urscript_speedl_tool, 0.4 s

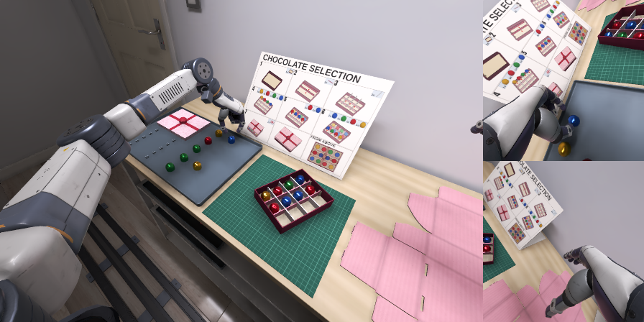R 420 210 245, 0 100 0, 27 0 96, 96, tips 15 -12 123, 21 106 124, 4 106 125, -13 107 122, -28 104 102. L -34 422 592, -6 100 -1, -98 -6 -20, 18, tips 15 -24 124, 15 -70 126, 6 -43 74, -10 -41 66, -22 -39 60. Base. Head 15 44. Camera 482, 0 70 72, 100 0 0

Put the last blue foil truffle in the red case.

speedl(in_tool([0.000, 0.000, 0.000, 0.00, 0.00, 0.00]), a=5) # right
rq_move(0) # right
set_thumb([0.000, 0.000, 0.000]) # right
set_index([0.000, 0.000, 0.000]) # right
set_middle([0.000, 0.000, 0.000]) # right
set_ring([0.000, 0.000, 0.000]) # right
set_little([0.000, 0.000, 0.000]) # right
speedl(in_tool([-0.002, 0.002, 0.008, 0.00, 0.01, 0.00]), a=5) # left
rq_move(207) # left
set_thumb([0.000, 0.000, 0.000]) # left
set_index([0.000, 0.000, 0.000]) # left
set_middle([0.000, 0.000, 0.000]) # left
set_ring([0.000, 0.000, 0.000]) # left
set_little([0.000, 0.000, 0.000]) # left
set_base([0.000, 0.000, 0.000])
set_head([0.00, 0.00])
